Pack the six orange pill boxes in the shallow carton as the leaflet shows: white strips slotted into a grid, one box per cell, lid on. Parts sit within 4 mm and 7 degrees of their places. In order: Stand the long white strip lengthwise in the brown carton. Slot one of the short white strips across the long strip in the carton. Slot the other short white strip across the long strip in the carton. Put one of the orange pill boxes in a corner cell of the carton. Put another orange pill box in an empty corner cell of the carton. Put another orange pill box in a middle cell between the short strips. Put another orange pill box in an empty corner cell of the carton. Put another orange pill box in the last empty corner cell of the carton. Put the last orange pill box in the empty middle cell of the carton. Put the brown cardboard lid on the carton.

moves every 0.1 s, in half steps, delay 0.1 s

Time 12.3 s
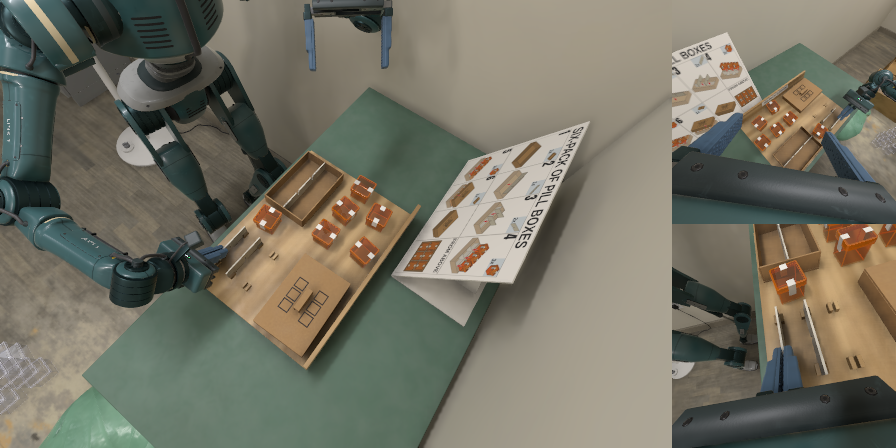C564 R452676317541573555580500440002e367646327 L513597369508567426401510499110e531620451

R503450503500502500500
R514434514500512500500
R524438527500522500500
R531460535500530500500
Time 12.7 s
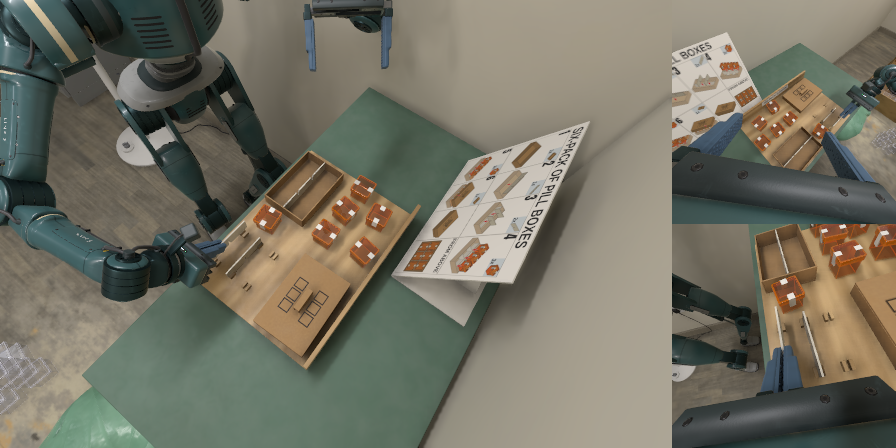C564 R454666319544573552577500436002e365643326 L513597369508567426401510499110e531620451

R536480542500536500500
R536494544501536498500
R536498544501536498500
R537500543501536498500
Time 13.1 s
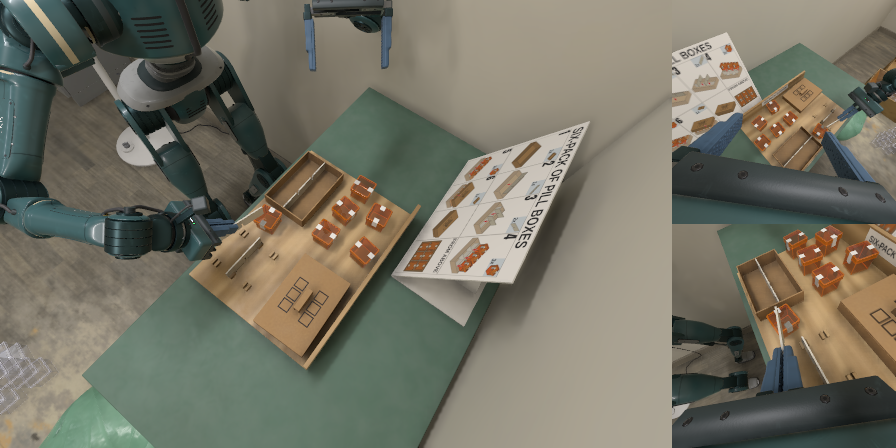C564 R461662327556573539558500418002e362645327 L513597369508567426401510499110e531620451

R537500543500538500500e506520512
R537502543502538501500
R536500544502536501500
R535500543500536500500
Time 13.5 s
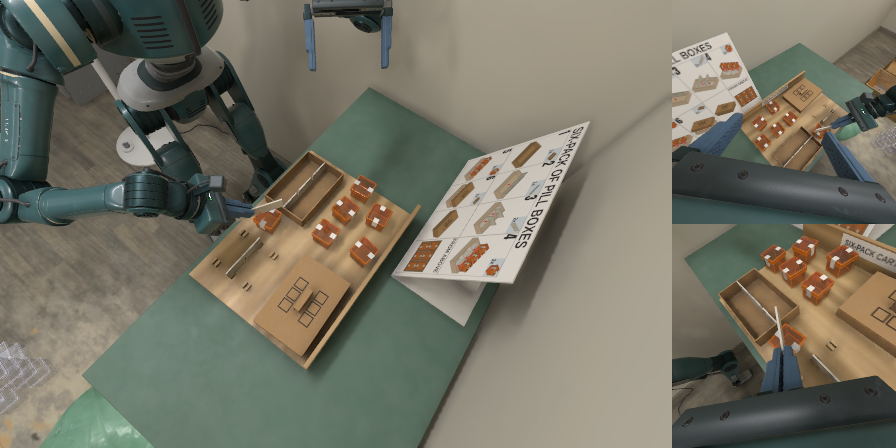C564 R469662336564573523533500406002e364650330 L513597369508567426401510499110e531620451

R537500543500538500500
R539500544500538500500
R537500543500538500500
R536500544500538500500
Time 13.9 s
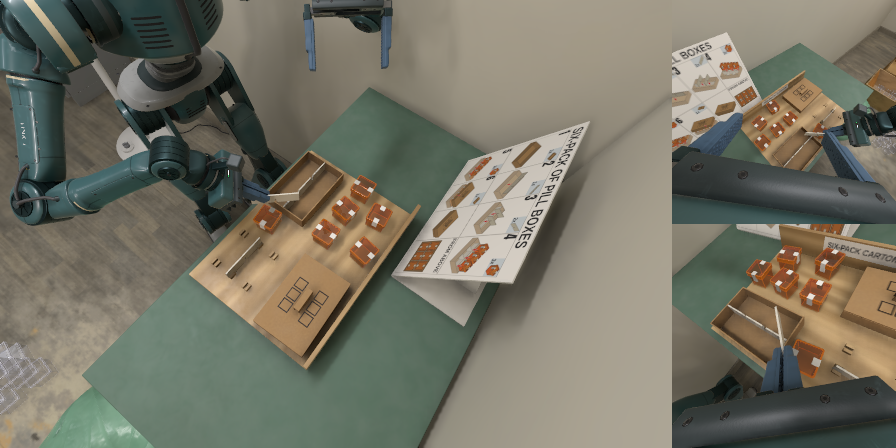C564 R476662345568573507509501400002e371654332 L513597369508567426401510499110e531620451

R536500544500538500500
R537498543499538502500
R536498542497536500500
R536500542498536499500e578506527
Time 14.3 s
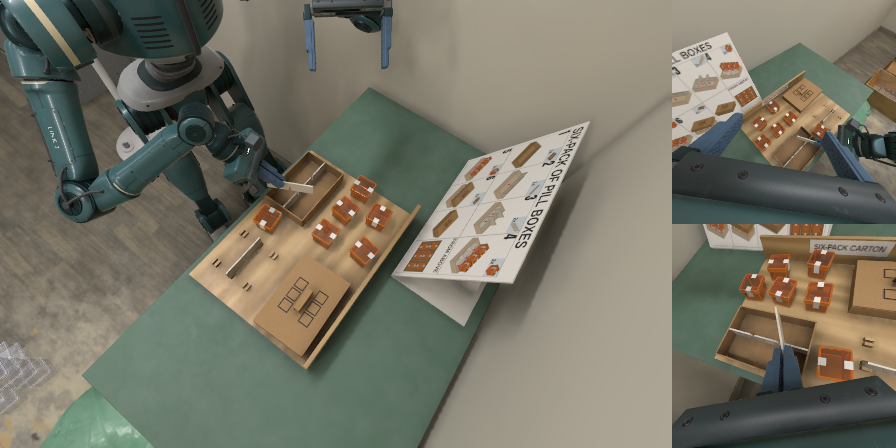C564 R485661355567573486478501402002e390661340 L513597369508567426401510499110e531620451

R536502542500538500500e580486513
R535500539500536500500e581464501
R531502538500534500500e577448493
R526506531500530500500e568450496
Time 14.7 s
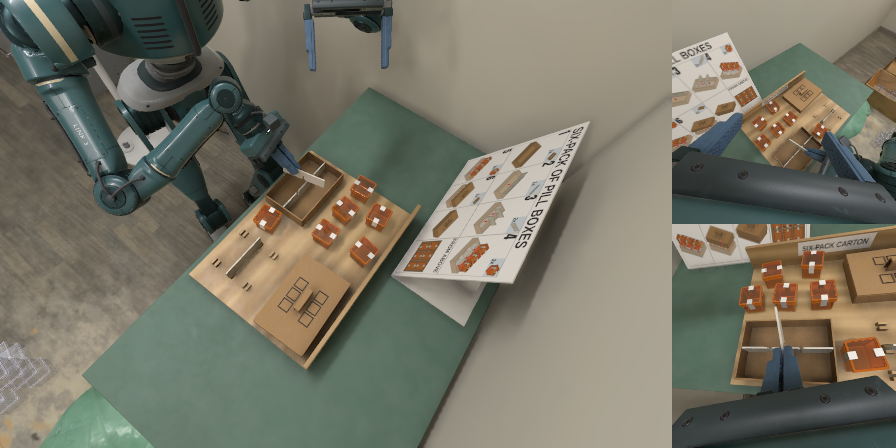C564 R492662364561573468453501412002e407654341 L513597369508567426401510499110e531620450

R520508523500522500500e553464501
R512512514500512500500e530478501
R505514507502506501500e511488496
Re503494497
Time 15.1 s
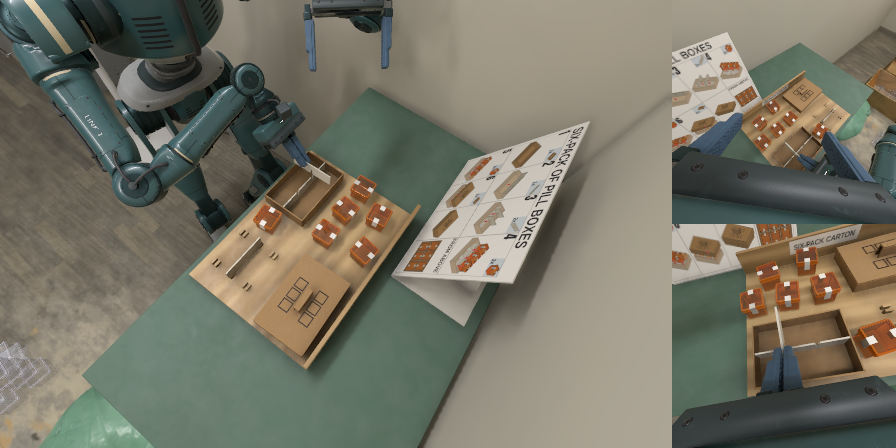C564 R496663368556573460441500419002e414649341 L513598369508567426401510499110e531620450

hold
R500500500
hold
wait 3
R500504500505502504500e503494497
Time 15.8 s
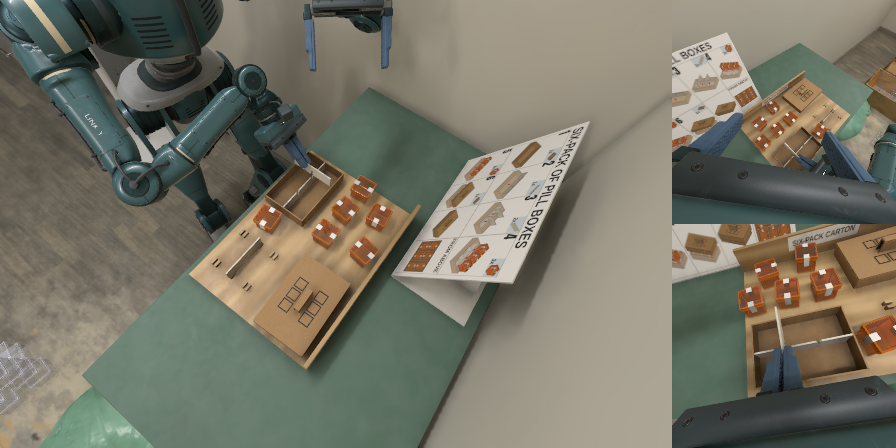C564 R496664369555573460441501420002e415649341 L513597369508567426401510499110e531620450

R500506500508502509500e508486496
R501508498508500509500
R501510498507500508500e505486494
R501512498e503484490
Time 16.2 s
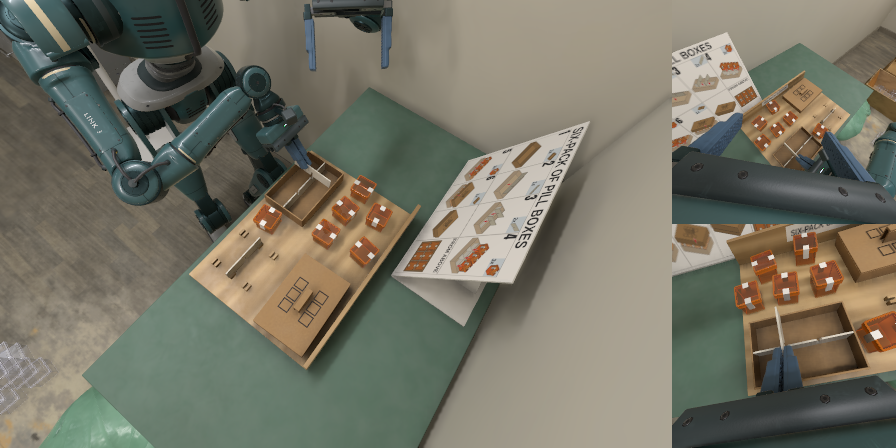C564 R496666368551578463440502420002e416647340 L513597369508567426401510499110e531620451

R501508498498500499500e502484488
R500510500493500492500e496492489
R499514502492500488500e493494489
R499522502493500489500e493490489
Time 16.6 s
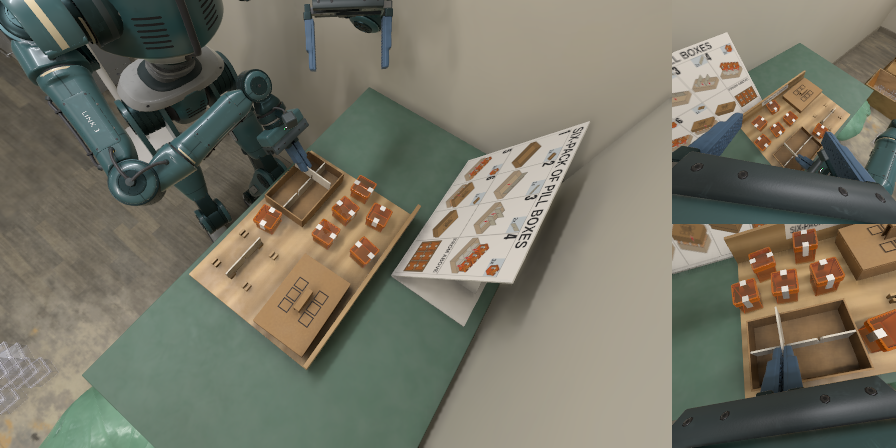C564 R497668368553576461440501420002e416644338 L513597369508567426401510499110e531620450

R497526500495500493500e496486489
R497528500e499488492
R497526500e499492494
R497526500e498498499
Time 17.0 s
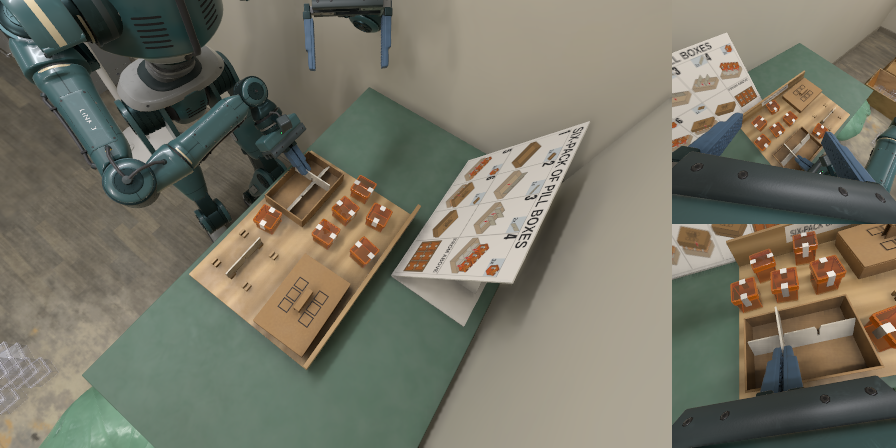C564 R497672369558570458440502420002e415641336 L513597369508567426401511499110e531620451

hold
hold
hold
hold
R501494498e508482493
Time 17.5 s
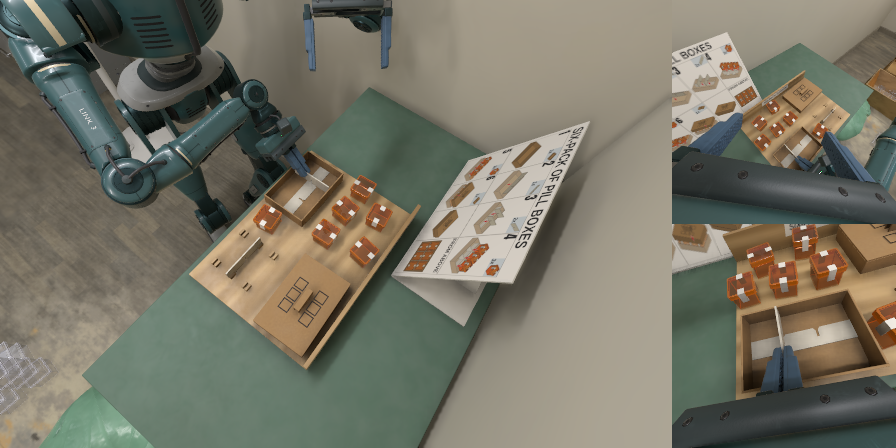C564 R496674369557571459440502420002e415641336 L513597369508567426401510499110e531620451

R501480498e514464488
R500466500e515452484
R499464502e514452486
R500474500e509468492
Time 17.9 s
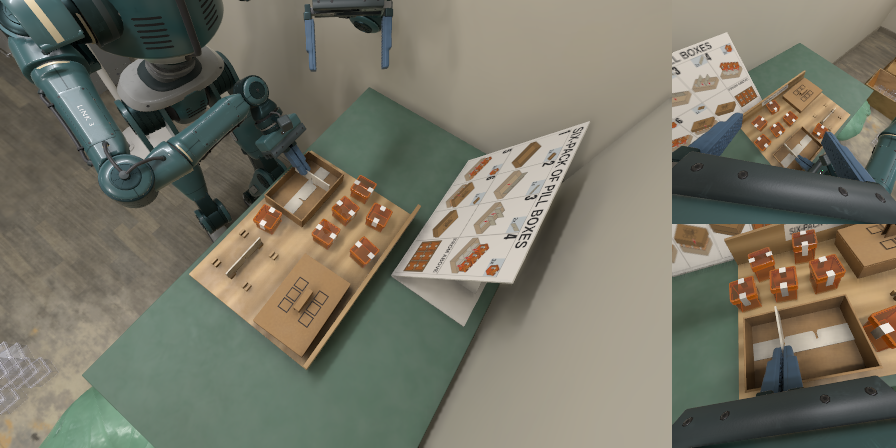C564 R496670369556572459440502420002e417635334 L513597369508567426401510499110e531620450

R500484500
R500492500
R500496500
hold
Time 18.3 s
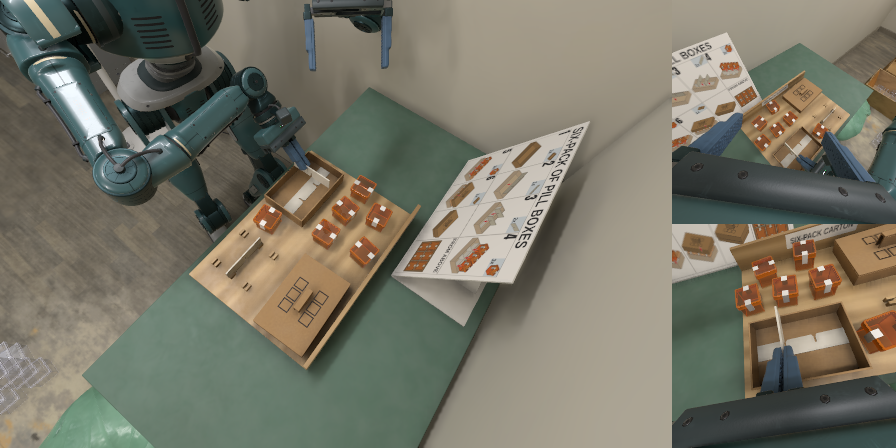C564 R496666369556572459440502420002e418630332 L513597369508567426401510499110e531620450

hold
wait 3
R497486495500496500500
R490472490500490500500
R480476477500480500500
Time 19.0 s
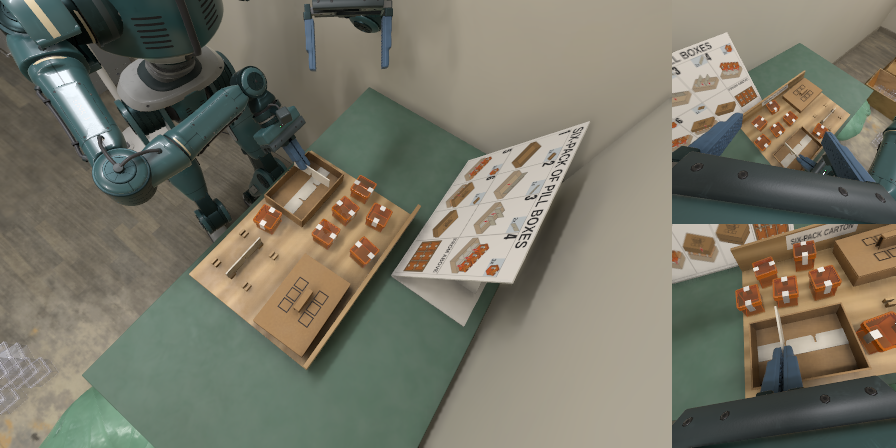C564 R496664368557572460442501419002e416629331 L513597369508567426401510499110e531620450

R471490466500470500500
R466498460502466501500
R464500458502464501500
R464500458503464500500
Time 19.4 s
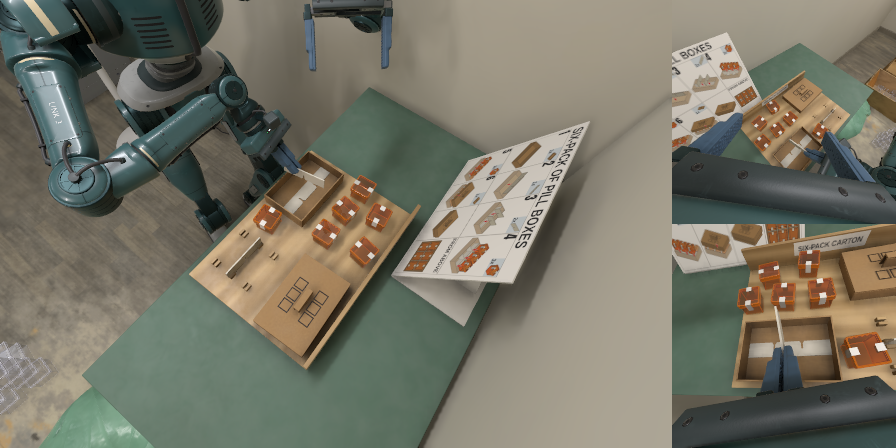C564 R489662361564572474461501408002e399625321 L513597369507567426401510499110e531620451

R464502458503464500500
R464502456502462501500e404468479
R464502458500462500500e413464487
R464500458500464500500
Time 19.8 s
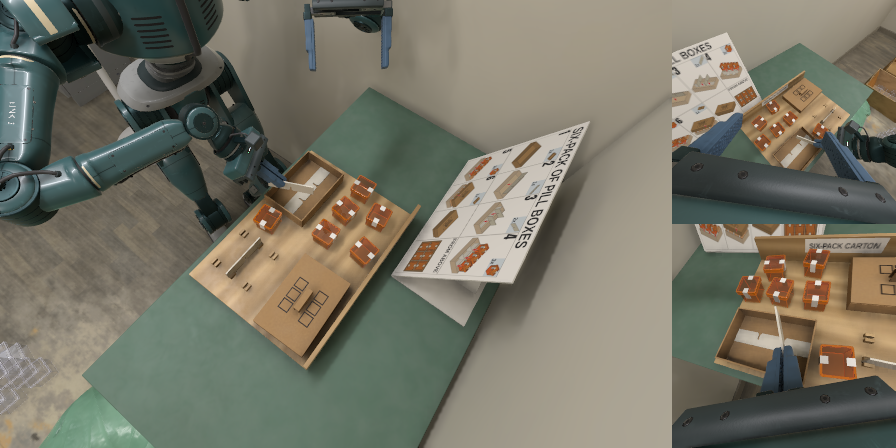C564 R482662352568573492487501401002e378619316 L513597369507567426401510499110e531620451

R463500457500464500500
R464498456500464500500
R465500457500464500500
R465500457500462500500
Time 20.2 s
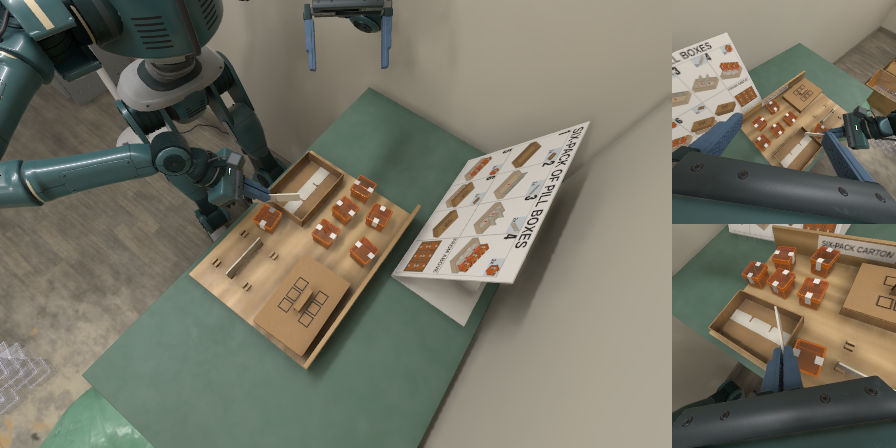C564 R474662343568573510514501401002e363613316 L513597369508567426401510499110e531620451

R465500457500462500500
R464500458500462500500
R464502458500462500500
R464502458500462500500
